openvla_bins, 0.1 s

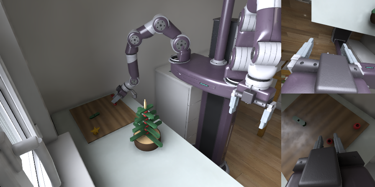R -188 44 1285, -66 62 42, 5 -52 85, 37. L 368 79 618, 6 85 52, -58 -39 72, 94. Base. Camera 1529, -6 -85 -52

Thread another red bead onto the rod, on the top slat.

128 132 130 128 128 128 101 128 128 128 128 128 128 255 128 128 128
